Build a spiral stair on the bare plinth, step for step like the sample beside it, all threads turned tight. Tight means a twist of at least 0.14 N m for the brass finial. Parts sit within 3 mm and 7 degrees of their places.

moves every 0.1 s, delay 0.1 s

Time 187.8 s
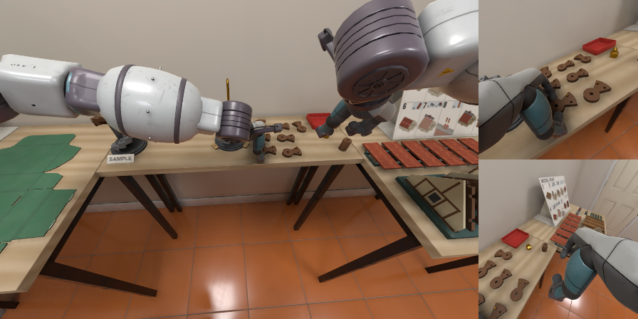C548 R561565332492595531598502518027t524525633i525591635m509555593e644496278 L519607359529596499488502401017t524469633i526416634m509446587e391523313

L500483499500502500500t500495499i500505499m500500496
L500475498500507500500t500497499i500503499m500500496e494479494
L501473496500514500500t500498499i500502499
L502476495500518500500i501503499m500499498
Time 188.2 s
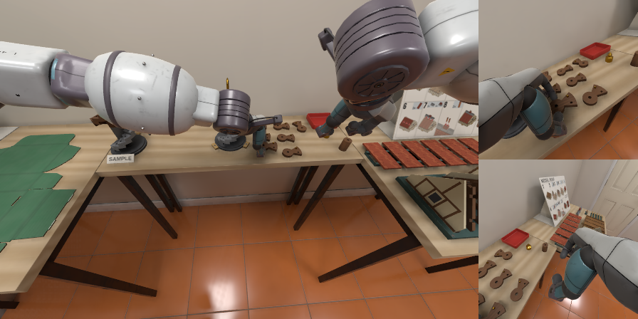C548 R561565332492595531598502518027t524525633i525591635m509555593e644496278 L519598358529596496478502402017t524469633i525415635m509446582e388516310

L502482495499519499500t501497499i501504499m500499498
L502485496499519499500t501496499i501505499m500499498e495483493
L501486496499519500500i501506498m500499498e497482494
L502485496500520500500t501495498e499483495
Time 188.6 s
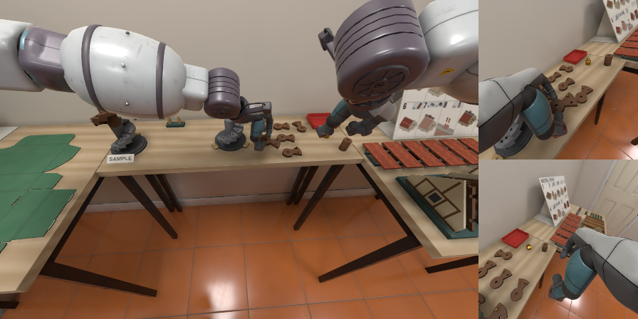C548 R561566332492595531598502518027t524525633i525591635m509555593e644496278 L520591355526596488452502412018t524469633i526416635m509445580e386509308

L502485495500520499500t501494498i501506498m500499499
L502485495499519499500
L502485496499519500500t501493498i501507498
L503486495499520500500
